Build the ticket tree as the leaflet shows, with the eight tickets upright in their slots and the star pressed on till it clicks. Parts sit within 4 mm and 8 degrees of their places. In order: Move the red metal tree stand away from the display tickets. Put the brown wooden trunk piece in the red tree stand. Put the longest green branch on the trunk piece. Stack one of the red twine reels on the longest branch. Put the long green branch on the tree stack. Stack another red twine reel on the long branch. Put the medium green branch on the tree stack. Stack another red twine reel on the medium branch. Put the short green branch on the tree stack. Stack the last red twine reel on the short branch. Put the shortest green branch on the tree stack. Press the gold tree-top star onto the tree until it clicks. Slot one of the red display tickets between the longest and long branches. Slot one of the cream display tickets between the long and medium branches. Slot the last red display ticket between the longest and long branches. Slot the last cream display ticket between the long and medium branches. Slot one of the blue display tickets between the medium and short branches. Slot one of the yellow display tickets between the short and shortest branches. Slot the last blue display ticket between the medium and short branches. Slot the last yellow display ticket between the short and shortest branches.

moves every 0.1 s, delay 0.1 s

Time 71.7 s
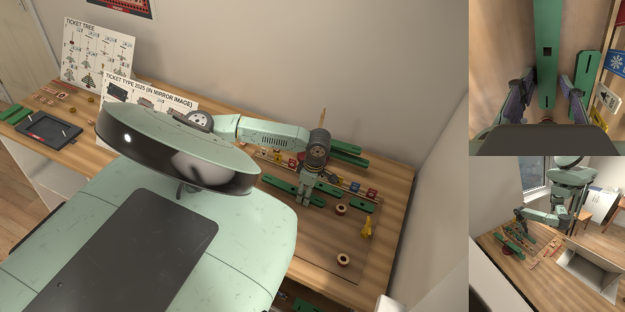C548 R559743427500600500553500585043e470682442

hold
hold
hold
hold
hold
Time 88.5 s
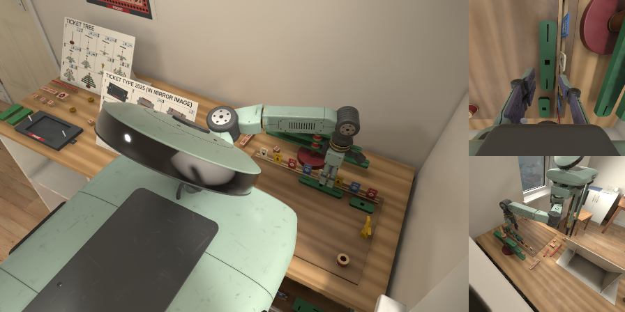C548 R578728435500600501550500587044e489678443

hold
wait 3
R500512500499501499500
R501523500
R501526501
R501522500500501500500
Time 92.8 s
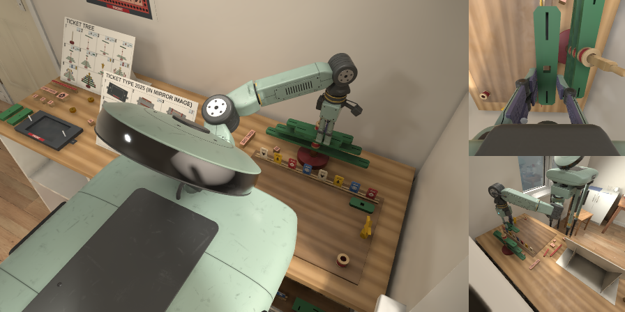C548 R571691458501600499545500589033e488663439

R495464526501498500500
R496474522501498500500
R497485517
R498494509
hold
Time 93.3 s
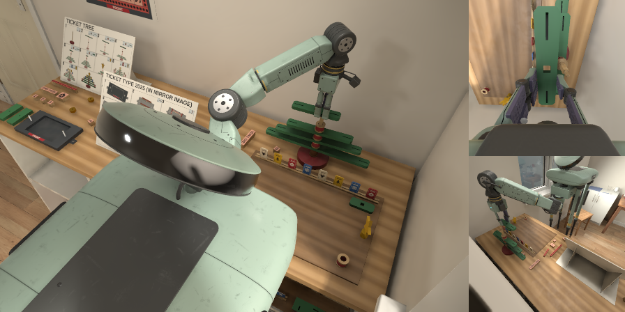C548 R570681467501600500543500590033e493657436

R500500500
hold
hold
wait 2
R506500505500499500500
R513500509
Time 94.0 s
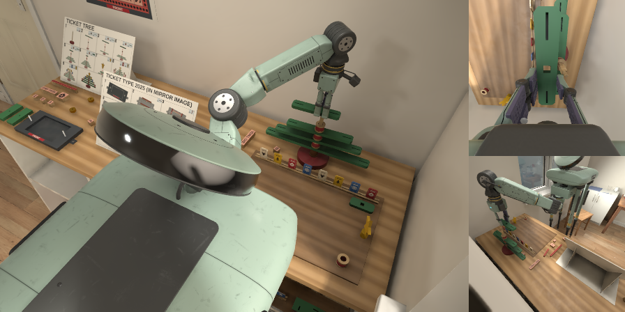C548 R571681468501600500542500591033e494657436

R516500511
R516500511
R513500509501500500500
R510501507
R506503504501500500500
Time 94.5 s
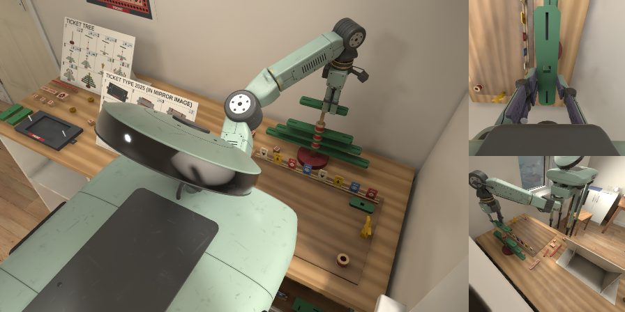C548 R578681473500600500542500591033e505657434

R503506502
R501510501
R500513501
R500514500
R500515500
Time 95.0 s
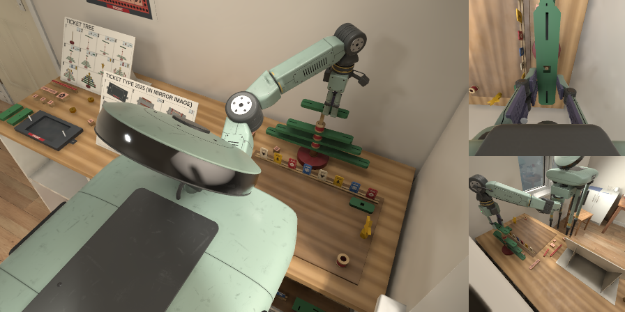C548 R579686473500600501542499591033e504660436

R500517500
R500519500
R500522500
R500523500
R500519500
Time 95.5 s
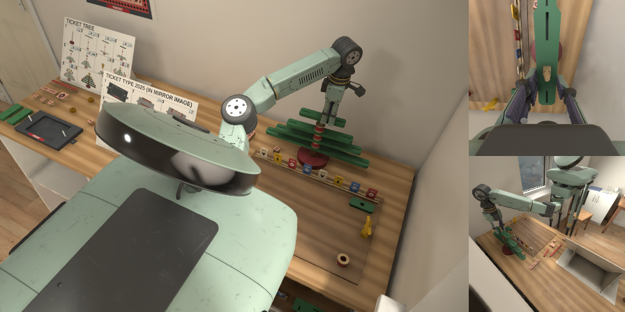C548 R579698473500600501542499591033e500665439

R500513500500500500513
R500506500
hold
R500500500
hold
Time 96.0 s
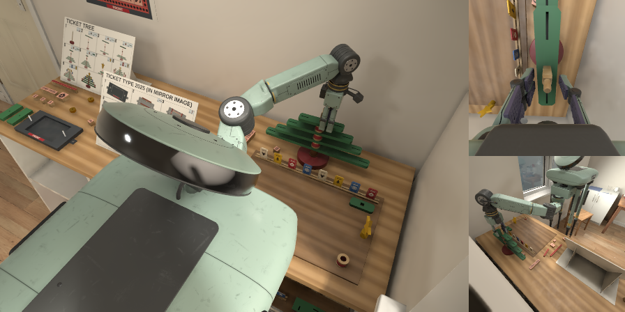C548 R579701473500600501542499591046e499667439

hold
R500486500
R500475497500501500500
R500480480503506501500
R499496463505511503500
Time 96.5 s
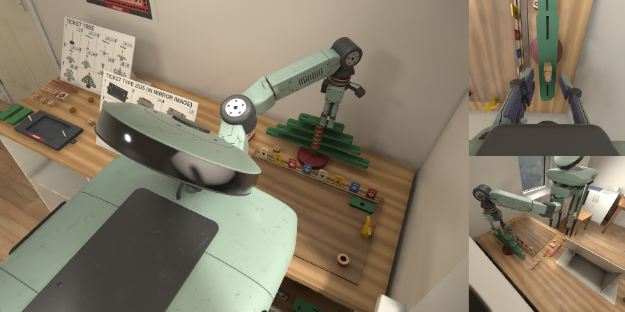C548 R579694470500600502546498589046e499663438

R498507453507514504500
R498513451507515504500e487502502
R498516449507516504500
R499517450506516504500
R499516450506515505500
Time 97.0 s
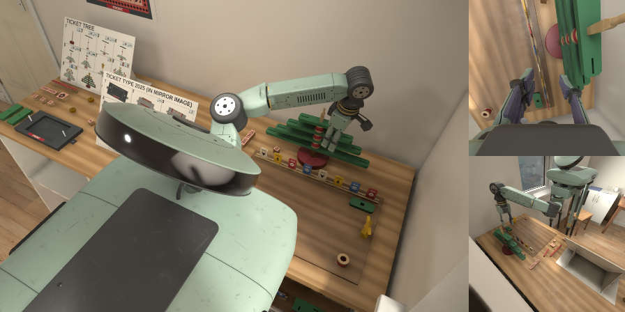C548 R578700443495598517569491572046e493662438

R498516449506515505500
R498516449506516504500
R499516449506516504503
R499516449506516504500
R499517449506515504500
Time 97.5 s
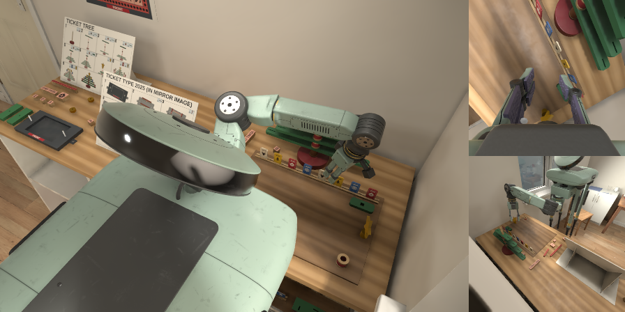C548 R577709416495595532587489547049e499659436

R499516449506515504500
R499516448507516505500
R499515451507515505500
R499516449506516504500
R499516451506515504500e543498481
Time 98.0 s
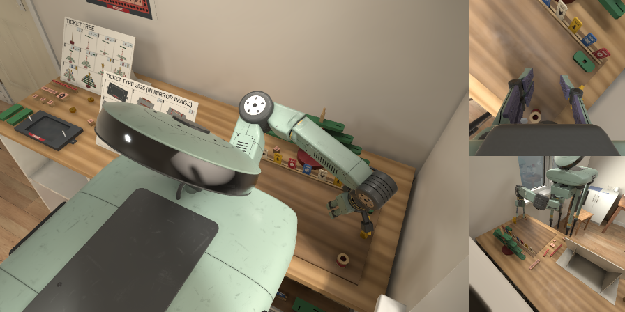C548 R576718388499589545598492519049e518655429

R499516450506515504500
R499516449506515504500
R499515451506515504500
R499513457505513504500
R500510466504510503500
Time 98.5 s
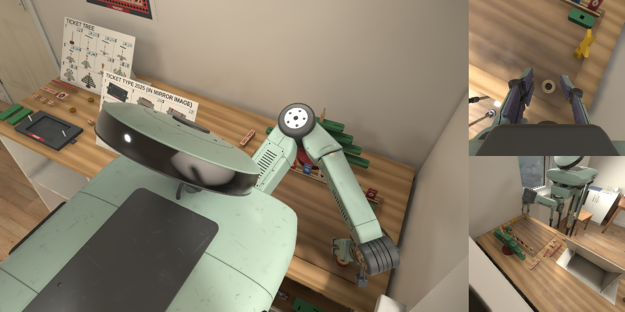C548 R576726362506583556600499491049e543654411

R500506481502506501500
R500502494
hold
hold
hold
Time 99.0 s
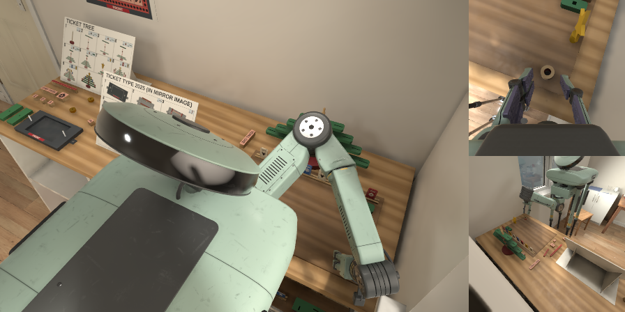C548 R576727357509582557599500485049e548654407

hold
hold
R502505508
R503511515
R503517517
R502520513
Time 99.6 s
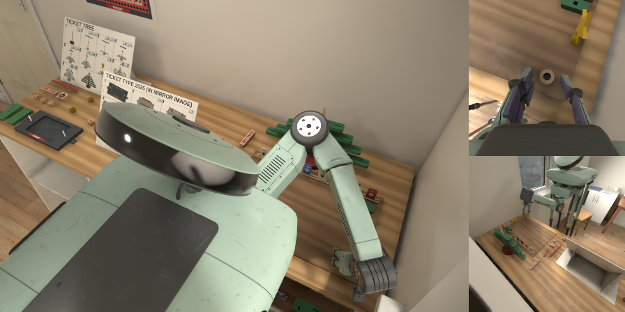C548 R577733363508582557599500486049e546656411

R501519507
R501517503
R501514500
R500510499
hold
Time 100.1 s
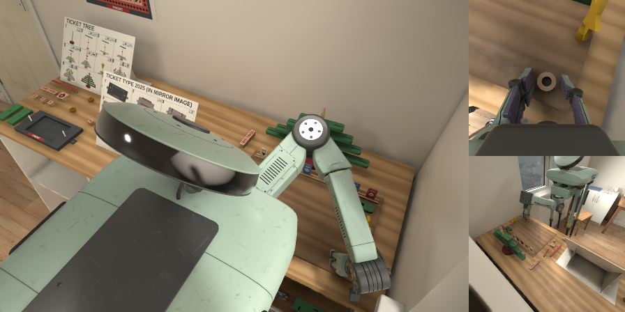C548 R577741364508582557599500485049e548660411

R500501500
R500500500500500500469
hold
hold
hold
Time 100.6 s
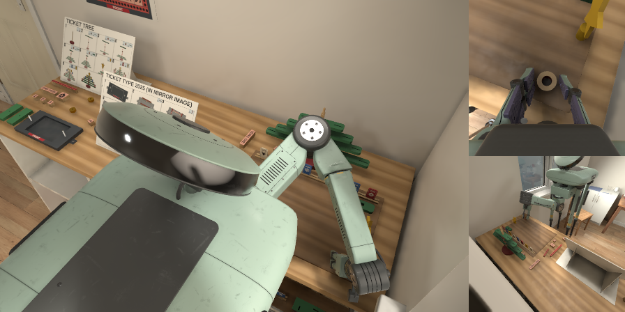C548 R577741364508582557599500485038e548660411

hold
hold
hold
hold
hold
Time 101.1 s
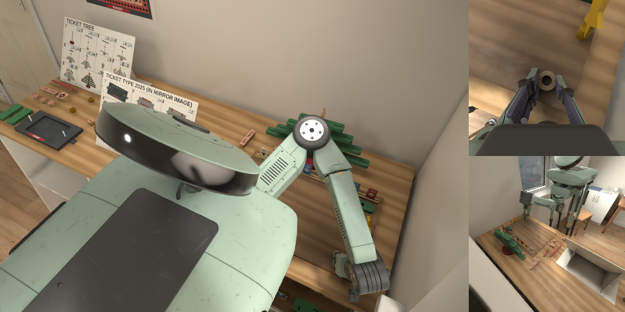C548 R577741364508582557599500485028e548660411

hold
R500485501
R500470503
R499463514500498501500
R499465527500496501500
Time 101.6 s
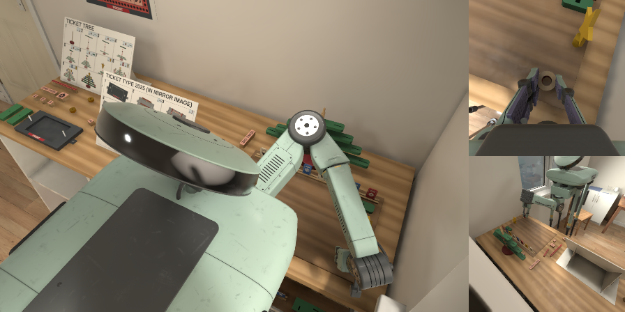C548 R577730367508582557599500486028e542655413

R499469540500494500500
R499473548501494500500e458494526
R499475550501494500500
R499476550501493500500
R498476551501493500500
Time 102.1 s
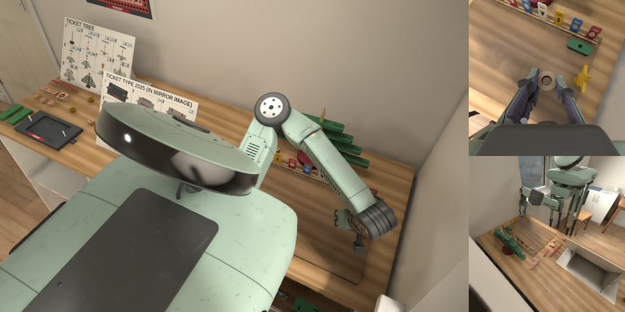C548 R576715391501582557600500498028e519651426

R498477550501493500500
R498476551501493500500
R499476550501494500500
R499476551501494500500
R498477550501494500500
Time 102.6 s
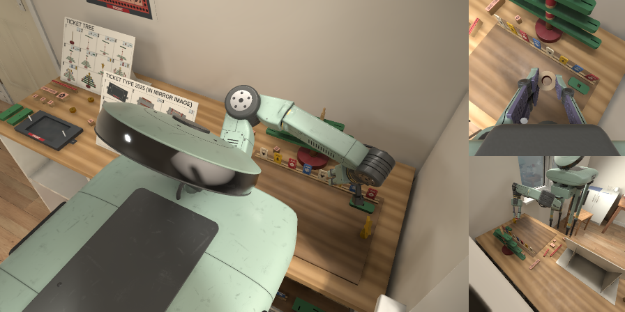C548 R576702419494582556599501510028e502650431

R498476549501494500500
R499476549501493500500
R499476550501493500500
R499476550501494500500e494500501
R499476551501494500500
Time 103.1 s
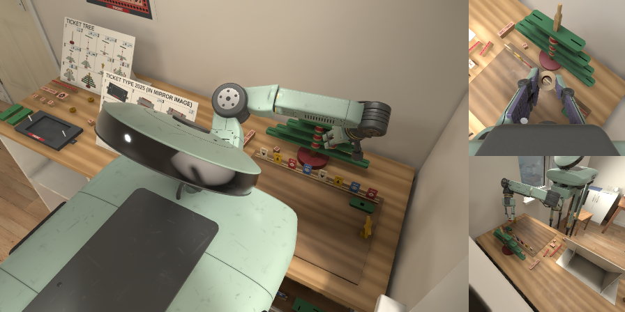C548 R575689446487582555597501522028e495649431

R499477550501494500500
R499479548501494499500
R499480546501494499500
R500489537501495500500
R500497526501497500500
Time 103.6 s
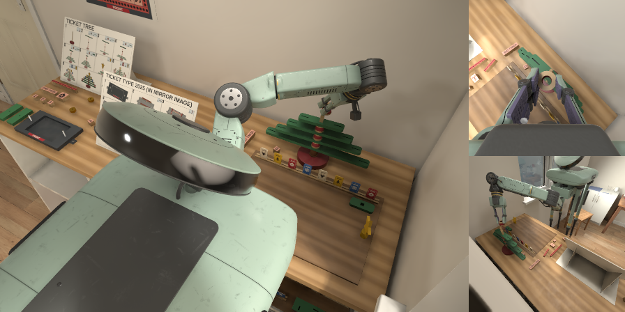C548 R574678471481583553594501534028e498648431

R501501513
R501500503501500500500
hold
hold
hold
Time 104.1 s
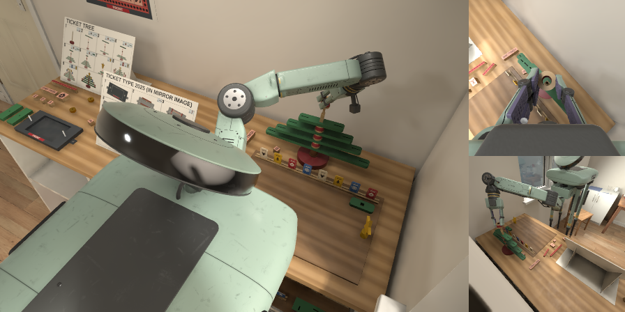C548 R574678475480582554594500534028e499648431

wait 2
R500505500498500500500
R501511500496500500500
R501514500
R500515500499500500500
R500515500
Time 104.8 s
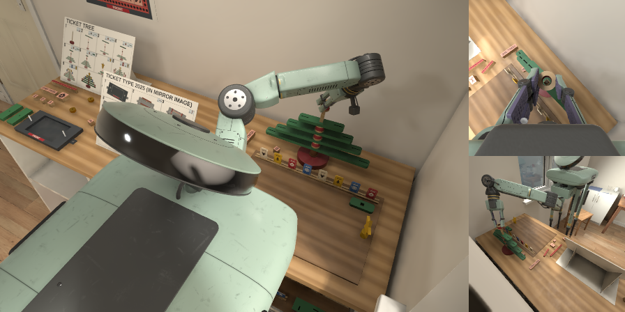C548 R574683474480584551594502534028e499651432

R500516500
R500519500
R500521500
R500518500
R500513499500500500522
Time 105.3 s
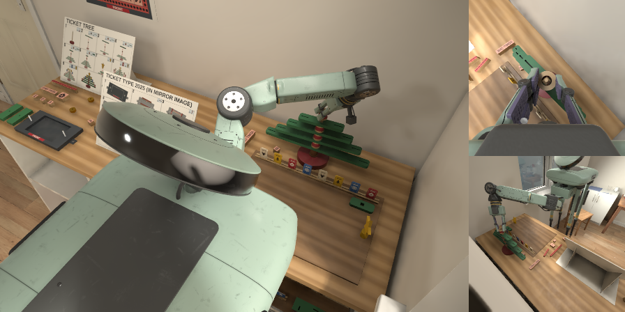C548 R574694474480584550594502534028e497655435

R500507500
R500502500
hold
hold
hold
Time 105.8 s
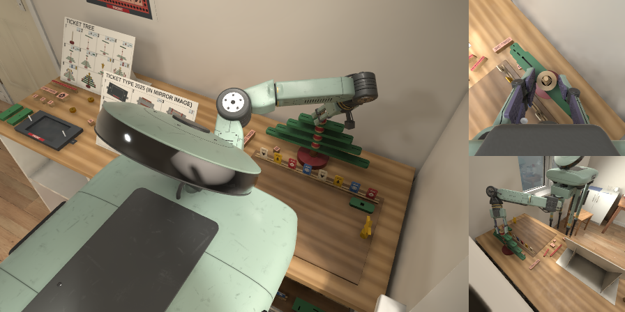C548 R574696474480584551594502534050e497655435

hold
hold
R503487493
R507477484499499499500
R512482473497496498500
R516496467494492497500
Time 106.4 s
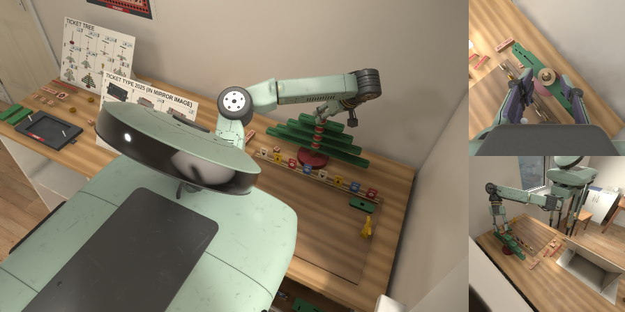C548 R576689470480585549593501535050e500652433

R521512463492488495500e523511501
R522523460491486494497
R522529461490485493500
R521530462490485492500
R521532461490485492500
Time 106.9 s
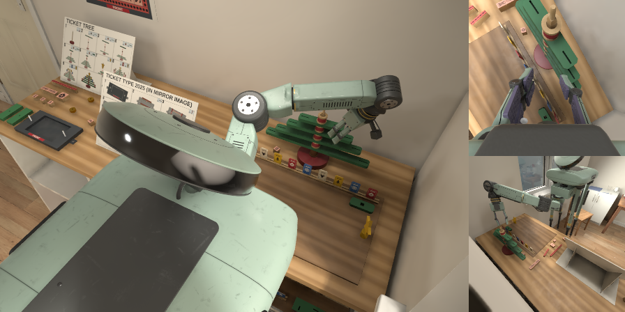C548 R587699449480593531582499557047e511660434

R520533462490485492500
R519534463490485492500
R518535465491486491500
R517536466491486490497
R516536467492485490500
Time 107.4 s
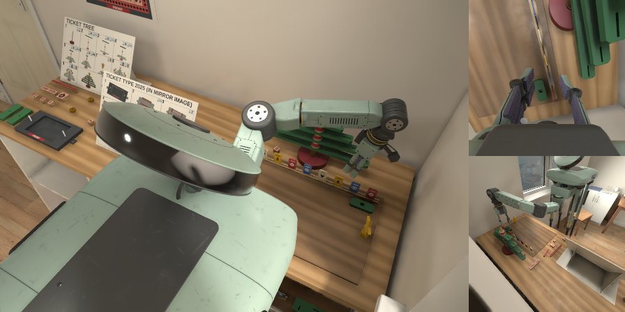C548 R598717429490599510563499577047e516672437

R512531473493487492500
R509526479494490493500
R505515488
hold
R501500500
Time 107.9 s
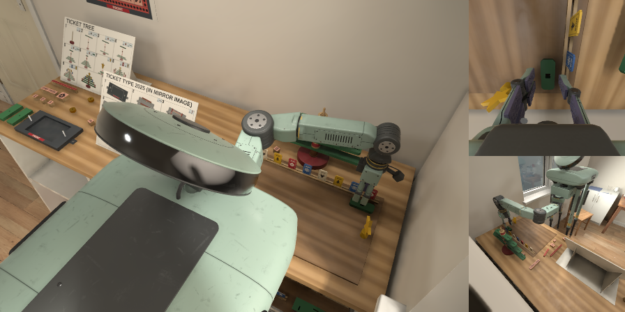C548 R603730418500600500549500587044e515679439

hold
hold
hold
hold
R499511500500499500500
R499522500
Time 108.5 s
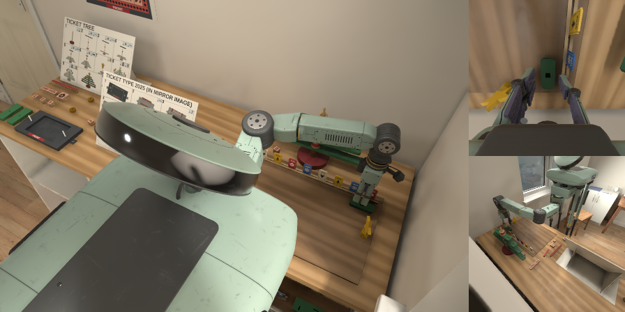C548 R603731418500600500549500587044e515680439

R500525500
R500522499
R500516500
R500510500
R500506500
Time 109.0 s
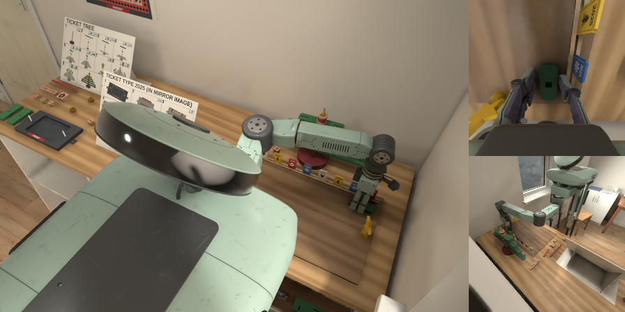C548 R603742418500600500548500588044e515685440

hold
hold
R500500500500500500476
hold
hold
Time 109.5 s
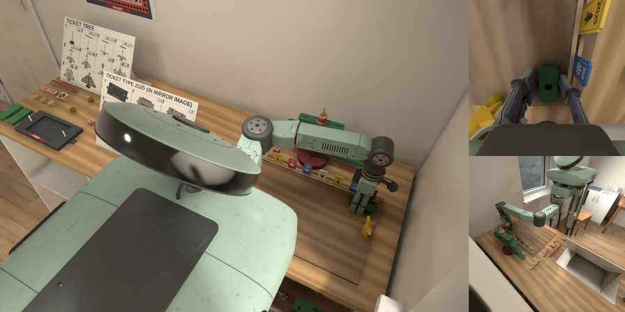C548 R603743418500600500548500588041e515685440

hold
hold
hold
hold
hold
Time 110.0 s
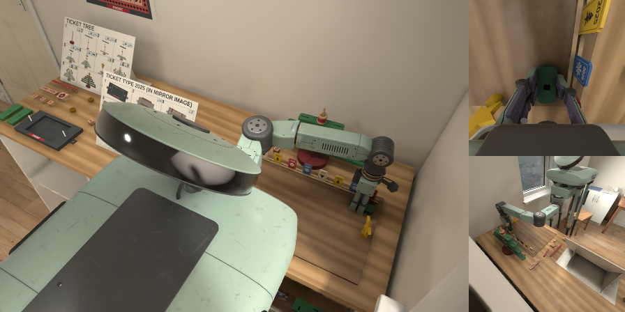C548 R603743418500600499548500588033e515685440

hold
hold
R500485500
R499471502
R494462507500499500500
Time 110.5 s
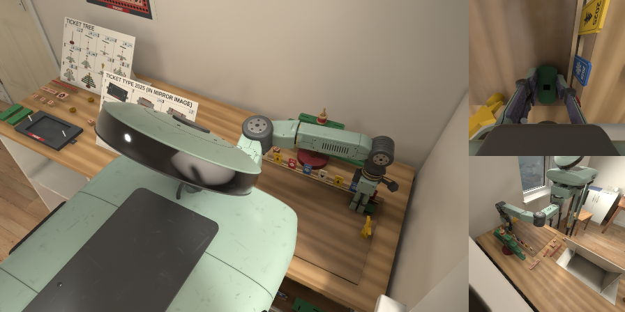C548 R603739418500600500548500587033e515682440

R489461515
R484461523500499500500
R479461529
R477462532500499500500
R477465532500499500500
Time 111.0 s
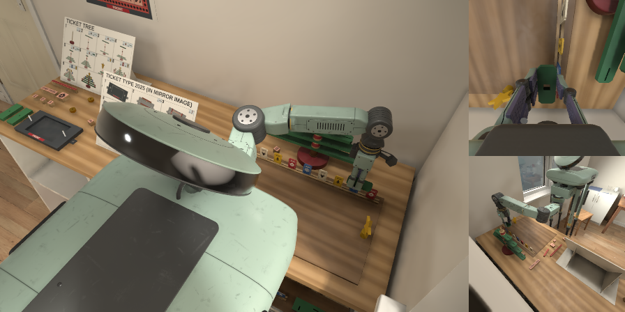C548 R594717429501600500547500588033e505673440

R477465533500498500500
R476464534
R476464534501499501500e486488498
R478467533501499501500
R478467535
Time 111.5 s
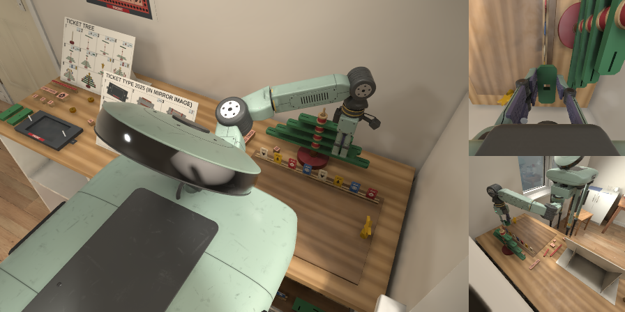C548 R582698447501600500545500589033e496666439

R477467536500498500500
R478468535
R479471535
R483481529501499501500
R487493522
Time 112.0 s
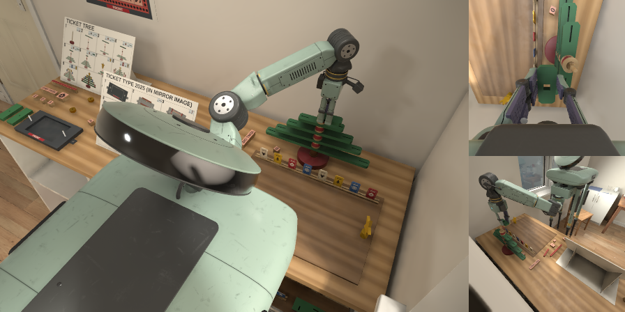C548 R570681466501600499543500590033e493659437

R493499512
hold
hold
hold
hold
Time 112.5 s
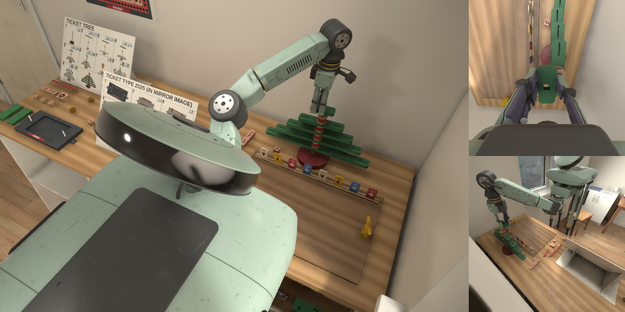C548 R567681470500600500542500591033e493659437

hold
hold
R504500508
R508500515500499500500
R509501516500499501500
R507502513
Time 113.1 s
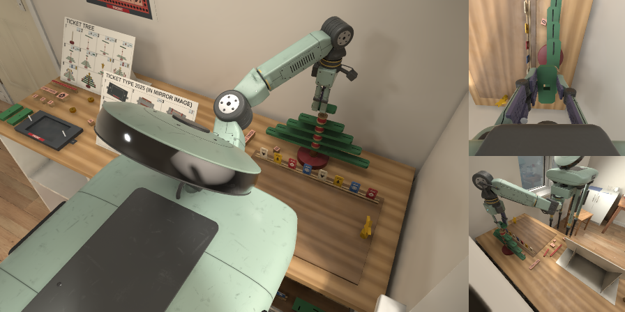C548 R570681476499600499541501591033e499659436

R503504507
R501507502
R500509500
R500511500
R500512500
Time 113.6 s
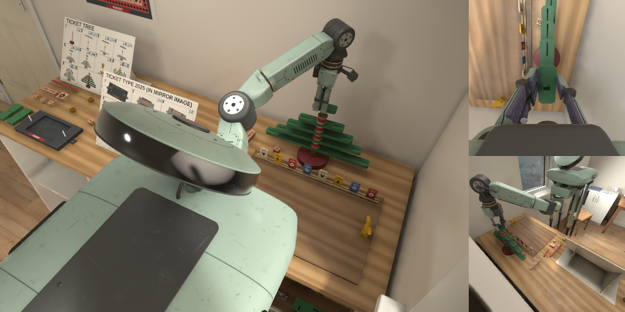C548 R571685477499600500541500591033e499660437

R500513500
R500513500
R500512500500500500513
R501507500
hold
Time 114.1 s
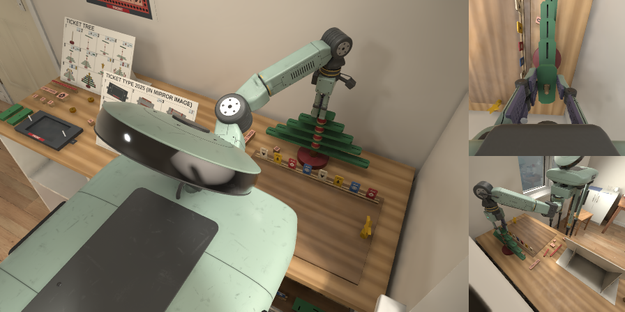C548 R571691477499600500541500591040e497663439

R500500500
hold
hold
R500486500
R501474497500501500500
R509480484499508499500
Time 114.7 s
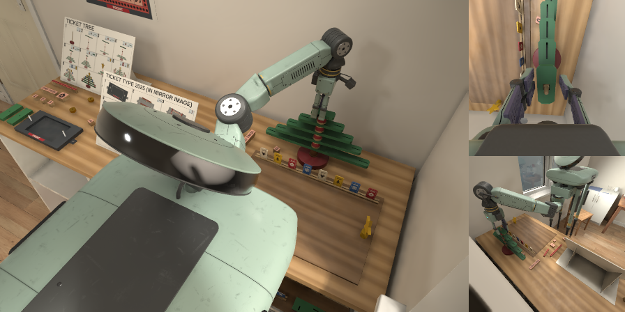C548 R571687477499600500542500591046e499661437

R516497471498514498500
R521509463498518497500
R521514462497518497500
R520516460497519497500e499504502
R520517461497519497500e501503501
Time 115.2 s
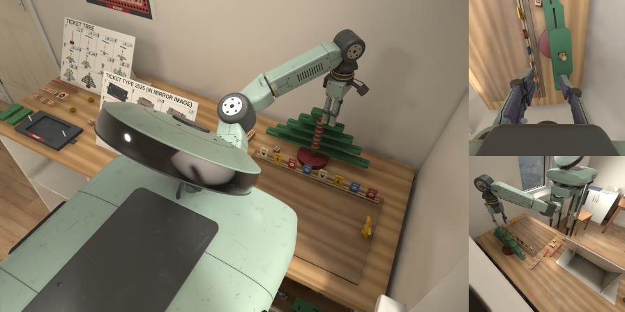C548 R580688460503600496565501576046e499663438

R518517460496519498500e504508502
R518517459496519498500
R516517460496518498500
R515517458496519498500
R514517459496519498500e509508501
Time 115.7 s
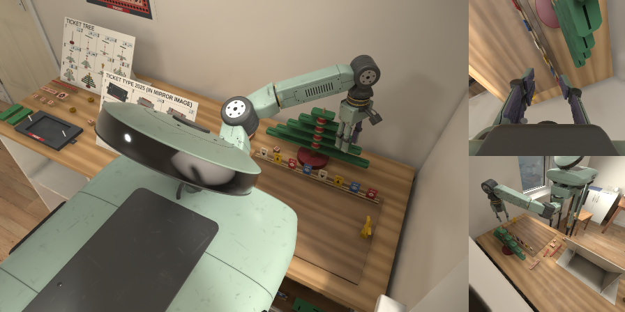C548 R589697438504599489587502549046e503668439

R513517459496518498500e508499498
R511518459496518499500
R510518459496518499500
R510518458495519499500
R509518458495519499500
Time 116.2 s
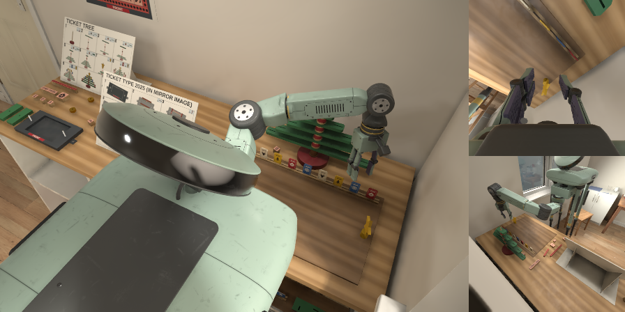C548 R596708413501598481599502512046e510672439

R509518458496518499500
R509518459496518499500
R508515465496516499500
R506512472497512500500
R503506484498506500500
